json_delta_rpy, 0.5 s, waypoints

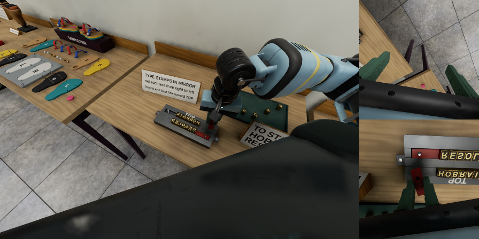R 380 -209 69, 1 1 -100, 51 86 1, 17. L 419 285 313, 0 0 -100, 0 100 0, 110. Base. Head -17 56. Camera 182 -21 439, 53 -17 -83, -30 -95 0

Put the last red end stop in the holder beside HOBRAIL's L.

{"right": {"position": {"x": 33.6, "y": 38.9, "z": 10.5}, "rotation": {"roll": 0.0, "pitch": 0.6, "yaw": -30.9}, "grip": 0.00}, "left": {"position": {"x": -0.2, "y": -0.1, "z": -0.2}}, "base": {"forward": 0.3, "left": -0.1, "turn_left": 0.0}, "head": {"pan": -0.1, "tilt": 0.0}}
